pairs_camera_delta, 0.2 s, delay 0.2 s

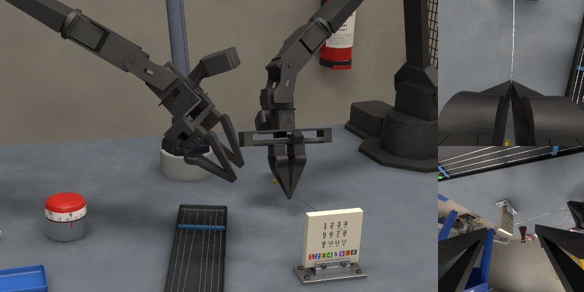R 22 28 1033, 69 72 7, 19 -27 94, 66. L 114 75 1198, 5 100 -1, -98 5 -21, 0. Camera 532, 2 -94 -35

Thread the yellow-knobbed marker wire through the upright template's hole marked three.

R: position x=+0 y=+0 z=+0 rotation rx=+0.0 ry=+0.1 rz=-0.1 | L: position x=+10 y=-12 z=-47 rotation rx=+6.6 ry=-1.6 rz=+1.5
